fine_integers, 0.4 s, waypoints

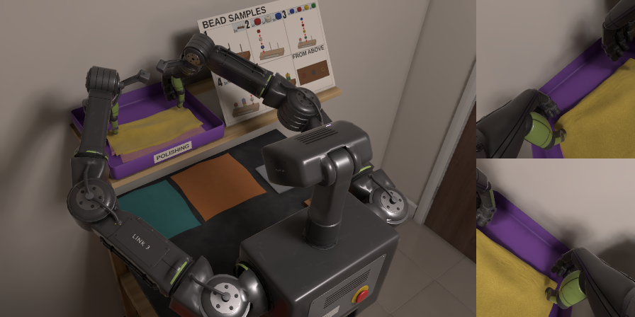R 670 -23 383, -1 4 -100, 100 8 -1, 30, tips 15 24 125, 21 69 125, 4 69 125, -12 70 122, -27 72 109. L 654 178 382, -1 -4 -100, -100 8 0, 30, tips 15 -24 125, 21 -69 126, 4 -70 125, -12 -70 122, -27 -72 109. Base. Camera -353 470 1119, 62 -44 -65, -56 -82 2
67009,-2346,38279,-21052,-22801,-388,3036,1505,2396,12454,2053,6917,12532,399,6948,12528,-1246,6962,12157,-2742,7161,10933,65414,17753,38180,21109,-22867,360,3013,1529,-2427,12456,2116,-6919,12553,408,-6961,12520,-1225,-6954,12179,-2725,-7231,10920,0,0,0

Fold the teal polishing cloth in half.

64404,-2093,41979,-21095,-23556,-785,3052,1494,2359,12447,2056,6896,12528,406,6993,12539,-1244,6970,12175,-2718,7184,10932,63343,18532,41866,21250,-23630,745,3036,1516,-2393,12468,2131,-6962,12560,416,-7007,12522,-1222,-6961,12176,-2713,-7229,10921,0,-8,-4
